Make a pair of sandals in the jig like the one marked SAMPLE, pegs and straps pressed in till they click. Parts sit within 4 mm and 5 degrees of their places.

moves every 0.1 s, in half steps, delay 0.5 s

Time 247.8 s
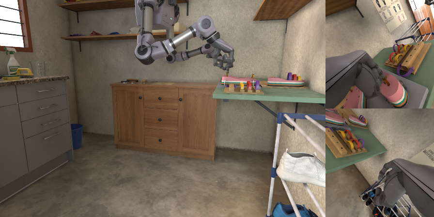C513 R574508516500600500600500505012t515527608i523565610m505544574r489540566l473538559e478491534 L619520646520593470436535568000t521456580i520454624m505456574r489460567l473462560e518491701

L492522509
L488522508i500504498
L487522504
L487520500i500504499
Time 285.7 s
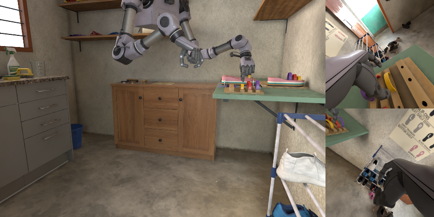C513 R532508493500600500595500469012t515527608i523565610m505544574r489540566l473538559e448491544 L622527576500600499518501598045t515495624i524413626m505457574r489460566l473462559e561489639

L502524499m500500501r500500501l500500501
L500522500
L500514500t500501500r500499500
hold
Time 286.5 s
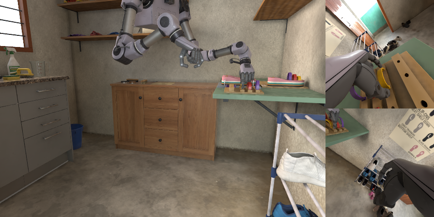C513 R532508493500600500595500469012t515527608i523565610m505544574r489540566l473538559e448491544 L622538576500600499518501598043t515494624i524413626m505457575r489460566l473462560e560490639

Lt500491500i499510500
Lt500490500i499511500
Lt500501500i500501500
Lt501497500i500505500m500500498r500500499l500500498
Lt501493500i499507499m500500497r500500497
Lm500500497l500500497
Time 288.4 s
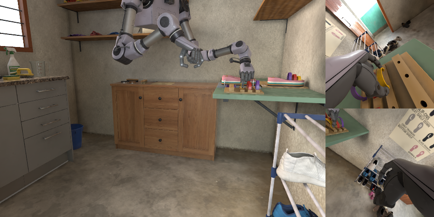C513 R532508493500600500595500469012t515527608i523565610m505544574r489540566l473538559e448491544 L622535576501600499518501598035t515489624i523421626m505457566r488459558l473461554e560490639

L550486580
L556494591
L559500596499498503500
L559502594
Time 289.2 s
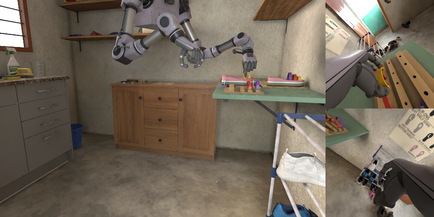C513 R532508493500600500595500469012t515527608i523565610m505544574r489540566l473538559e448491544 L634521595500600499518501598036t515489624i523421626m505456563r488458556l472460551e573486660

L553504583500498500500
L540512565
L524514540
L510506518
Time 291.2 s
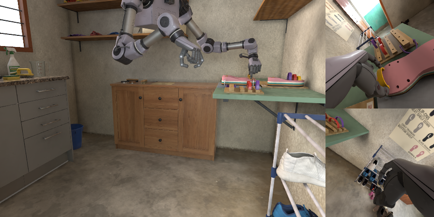C513 R532508493500600500595500469012t515527608i523565610m505544574r489540566l473538559e448491544 L658528633499600499516501599036t515489624i523421626m505456563r488458556l472460551e589472679

Lt500501500i500499500
Lt500503500i500497500
Lt500506500i500494500m500501503r500501503l500501502
Lt500504500m500500506r500501505l500501504
Lm500501507r500500506l501502505
L500496500m500500506r500501506l500501505
L500480500m500500505r500501505l500501504
L499460498r500501504l500500503
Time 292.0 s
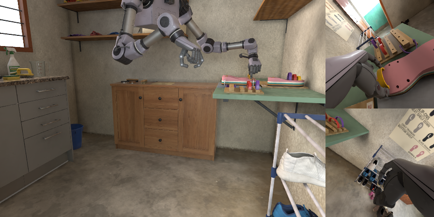C513 R532508493500600500595500469012t515527608i523565610m505544574r489540566l473538559e448491544 L658528633499600499516501599042t514493624i524416626m505456564r488458556l472461552e589472679

L494454487m500500502
L485460469m500500501
L471478438500500500500t501499500
L458494413
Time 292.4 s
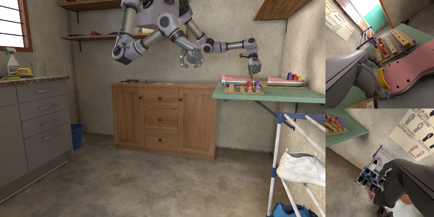C513 R532508493500600500595500469012t515527608i523565610m505544574r489540566l473538559e448491544 L657527633498600499516501599046t514495624i524413626m505457571r489459563l473462557e589472680

L453500402500502500500
L453502402
L455508403499502498500
L458520411500502500500
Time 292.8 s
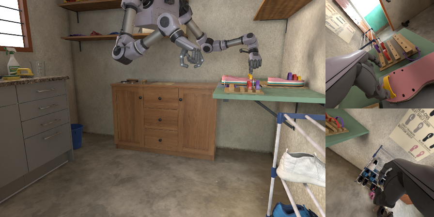C513 R532508493500600500595500469012t515527608i523565610m505544574r489540566l473538559e448491544 L655518628499600499516501599046t514495624i524413626m505457574r489460566l473462559e588471682

L472536440500502500500
L489546472
L498534494
hold
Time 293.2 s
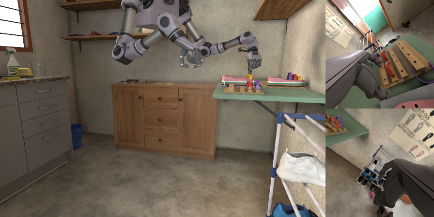C513 R532508493500600500595500469012t515527608i523565610m505544574r489540566l473538559e449491544 L645518607499600499517501599045t515495624i524413626m505456574r489460566l473462559e583479669

hold
hold
hold
Lt500502500i500498500
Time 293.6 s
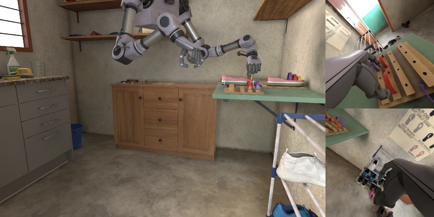C513 R532508493500600500595500469012t515527608i523565610m505544574r489540566l473538559e449491544 L640527596499600499518501598045t515495624i524413626m505456574r489460566l473462559e576484656

Lt500505500i501495500
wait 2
L500504500
L497518499t500501500
L497534499
L497538499
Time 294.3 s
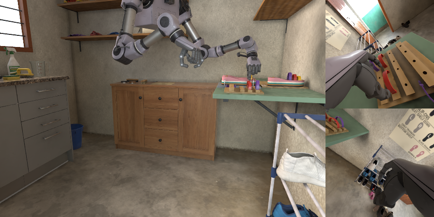C513 R532508493500600500595500469012t515527608i523565610m505544574r489540566l473538559e448491544 L640527596499600499518501598048t515496624i524411626m505456574r489460566l473462559e576484656

L499530498
L500526500
L500522500
hold
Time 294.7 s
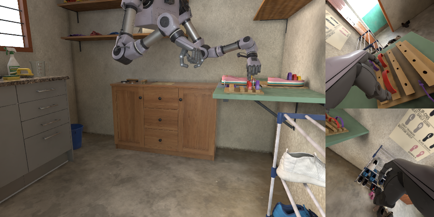C513 R532508493500600500595500469012t515527608i523565610m505544574r489540566l473538559e448491544 L640528596500600499518501598052t515499624i525408626m505456574r489460566l473462559e576484656

L500504500
hold
hold
Lt500498500i500501500
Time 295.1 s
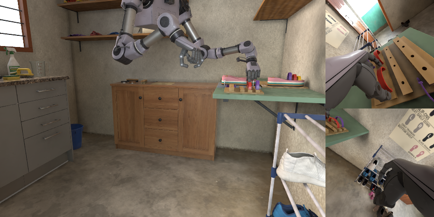C513 R532508493500600500595500469012t515527608i523565610m505544574r489540566l473538559e448491544 L640535596499600499518501598052t515500624i525408626m505456574r489460566l473462559e575485654

Lt500495500i500504500
Lt500491500i499508500
Lt500489500i499510500
Lt500493500i500506500
Lt501497500i500503500
Lt501492500i499508500m500500497r500500497l500500498
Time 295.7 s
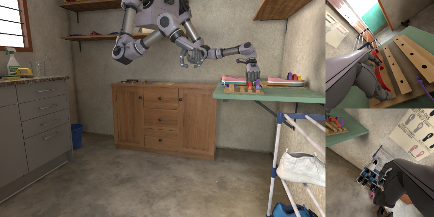C513 R532508493500600500595500469012t515527608i523565610m505544574r489540566l473538559e448491544 L640537596499600499518501598051t515499624i525408626m505456574r489460566l473462559e575485654

hold
Lt500491500i499509500m500500497r500500497l500500497
Lt501491500m500500497r500500497
Lm500500497l500500498
Lm500500497r500500497l500500498
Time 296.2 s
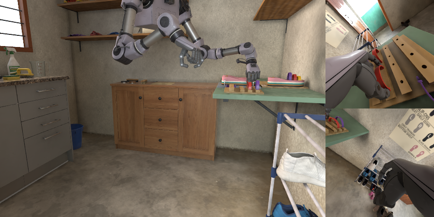C513 R532508493500600500595500469012t515527608i523565610m505544574r489540566l473538559e448491544 L640537596499600499518501598044t515494624i524413626m505456573r489460565l473462559e575485654

hold
L500496500m500500497r500499497l500499498
L500484500
L500470500m500500497r500499497l500499498
L500464500
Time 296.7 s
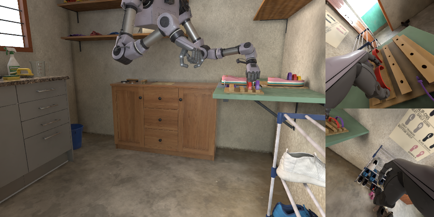C513 R532508493500600500595500469012t515527608i523565610m505544574r489540566l473538559e448491544 L640537596499600499518501598044t514494624i524413626m505456569r489459561l473462556e575485654

L500462500
L500462500m500499498r500499499l500499498
L501462502
L504460513
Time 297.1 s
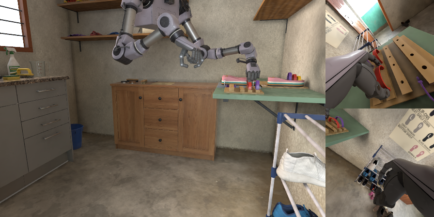C513 R532508493500600500595500469012t515527608i523565610m505544574r489540566l473538559e448491544 L640535596500600499518501598044t515494624i524413626m505456566r488459558l473461553e575485655

L510458530
L518472561
L527490586
L530498597
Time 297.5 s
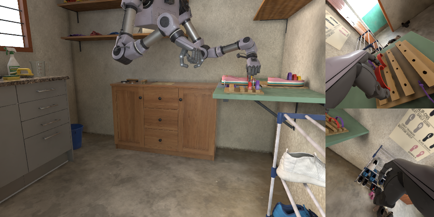C513 R532508493500600500595500469012t515527608i523565610m505544574r489540566l473538559e448491544 L640527596500600499518501598044t515494624i524413626m505456564r488458556l473461552e576484656

L528500598
L530500595
L529500600
L531500599
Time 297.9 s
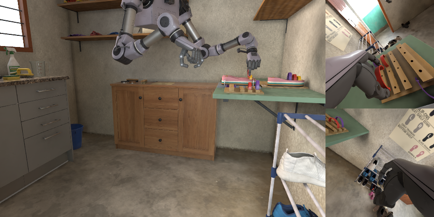C513 R532508493500600500595500469012t515527608i523565610m505544574r489540566l473538559e448491544 L642519603500600499518501598044t515494624i524413626m505455562r488457556l472460551e579482664

L530500597
L528500596
L528500598
L530500597500498500500
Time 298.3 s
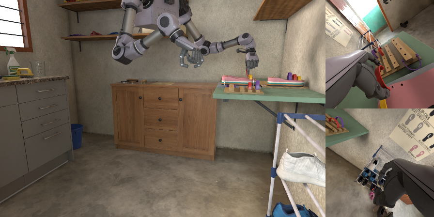C513 R531508493500600500595500469012t515527608i523565610m505544574r489540566l473538559e448491544 L649519627500600499518501598044t515494624i524413626m505455562r488457556l472460551e585472687

L529502594
L521516569
L512528542
L505520515
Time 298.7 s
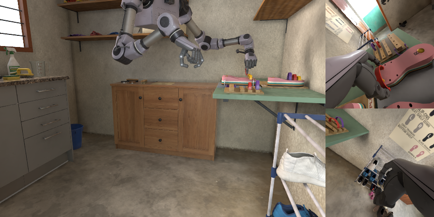C513 R532508493500600500595500469012t515527608i523565610m505544574r489540566l473538559e448491544 L655519646499600499518501598044t515494624i524413626m505455562r488457556l472460551e587465696

L501508504
hold
hold
L499510498501500502500t503491500l500499500
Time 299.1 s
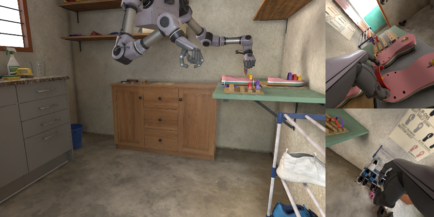C513 R532508493500600500595500469012t515527608i523565610m505544574r489540566l473538559e448491544 L661521666499600498517502598044t515494624i524413626m505455562r488457556l472460551e590458700

L499518498
L499520498
L500516500
L500510500
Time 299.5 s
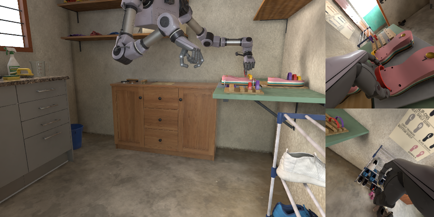C513 R532508493500600500595500469012t515527608i523565610m505544574r489540566l473538559e448491544 L661523668499600499517501598044t515494624i524413626m505455562r488457556l472460551e591458698

Lt500491500
hold
hold
Lt501495500i500504500
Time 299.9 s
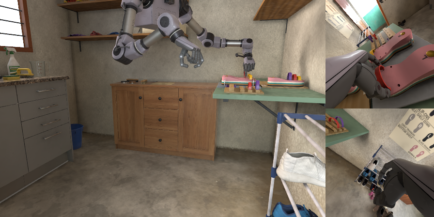C513 R532508493500600500595500469012t515527608i523565610m505544574r489540566l473538559e448491544 L661526668499600499517501598044t516494624i524413626m505455562r488457556l472459551e592460696

Lt501500500i500501500
Lt501501500i500499500
hold
Lt500501500i500499500
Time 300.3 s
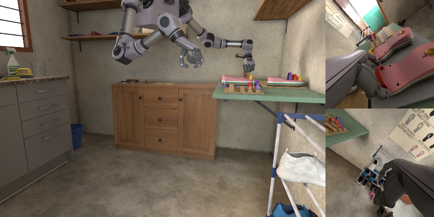C513 R532508493500600500595500469012t515527608i523565610m505544574r489540566l473538559e448491544 L661527668499600499517501598044t515494624i524413626m505455562r488457556l472459551e592460695

Lt500501500i500499500
Lt500505500i500495500m500500501r500500501
Lm500501505r500502505l500502504
Lm500502507r500503506l500501504
Lm500502508r500502507l500501504
L500488500t499501500m500500506r500501505l500501505
L500468500502498499500m500499504r500500504
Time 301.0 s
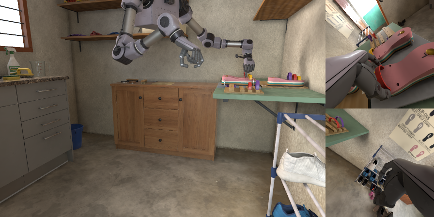C513 R532508493500600500595500469012t515527608i523565610m505544574r489540566l473538559e448491544 L661527668499600499517501598047t516496624i524411626m505455562r488457556l472459551e592460695

L498450494m500499503l500501504
L494444481500500500500l500501502
L485456454497500499500r500500501
L474480422497500497500
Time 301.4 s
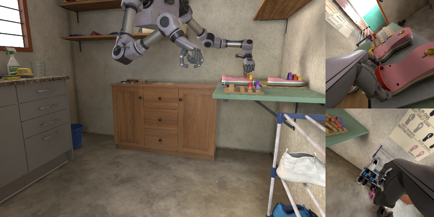C513 R532508493500600500595500469012t515527608i523565610m505544574r489540566l473538559e448491544 L661527668499600499517501598053t516500624i525407626m505457569r489460562l472461554e592460695

L465496400498502494500
L465502394498502494500
L465502394496500495500
L466500398496500495500
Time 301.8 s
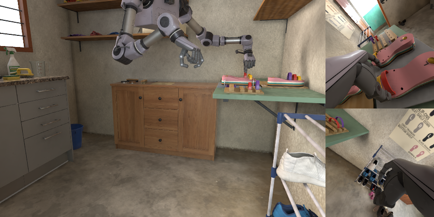C513 R532508493500600500595500469012t515527608i523565610m505544574r489540566l473538559e448491544 L661518666499600500517500599054t515501624i525407626m505457574r489460565l473462559e590457702

L466500398498500494500
L467500395498500494500
L465500394496500495500
L465500396497502492500
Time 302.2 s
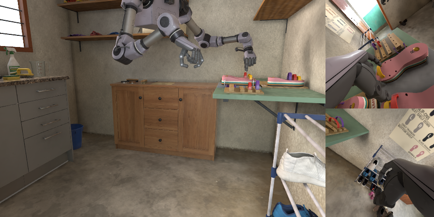C513 R531508493500600500595500469012t515527608i523565610m505544574r489540566l473538559e449491544 L654515646503600499518501598054t515501624i525407626m505457574r489460566l473463560e586462701

L466500398497502492500
L465500396498500494500
L466500398498500494500
L466500398498500494500
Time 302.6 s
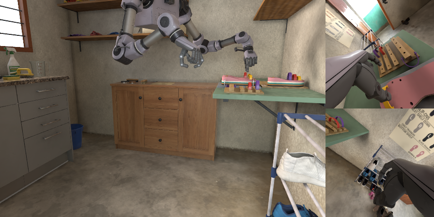C513 R532508493500600500595500469012t515527608i523565610m505544574r489540566l473538559e449491544 L646515620507600497517502598054t515501624i525407626m505457574r489460566l473463560e580478683

L467510401498500494500
L470528409498502494500
L477544432
L486552465499500498500
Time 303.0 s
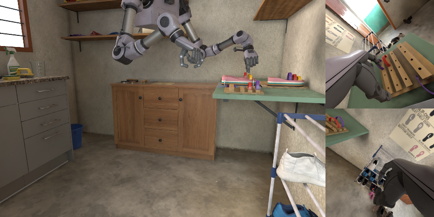C513 R532508493500600500595500469012t515527608i523565610m505544574r489540566l473538559e449491544 L639515597512599495518503598054t515501624i525407626m505457574r489460566l473463560e572487660

L497542491
L500520500
L500504500
hold
